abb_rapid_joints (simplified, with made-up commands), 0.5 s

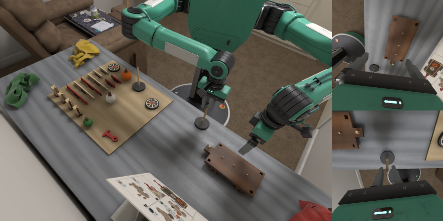R joints 95 9 -93 87 -85 88 -90, 571 67 128, 0 1 -100, -21 -98 -1, 24. L joints 98 38 -95 78 102 -88 -70, 692 235 161, -2 -11 -99, 94 -34 1, 110. Torso joints 552. Camera 1125 46 724, -61 -17 -78, -34 94 6
T_ROB_R: MoveAbsJ [95.3,9.1,-92.8,86.9,-84.8,87.8,-90.3], v10, fine, tool0;
T_ROB_R: g_MoveTo 23.9;
T_ROB_L: MoveAbsJ [98.5,37.7,-95.0,78.0,101.8,-88.5,-69.7], v10, fine, tool0;
T_ROB_L: g_MoveTo 110.0;
Set_torso [552.2];

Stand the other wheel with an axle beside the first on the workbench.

T_ROB_R: MoveAbsJ [98.2,21.8,-91.0,99.8,-82.3,90.3,-90.0], v200, fine, tool0;
T_ROB_R: g_MoveTo 31.9;
T_ROB_L: MoveAbsJ [98.4,37.8,-95.1,78.0,101.7,-88.4,-69.7], v10, fine, tool0;
Set_torso [553.7];
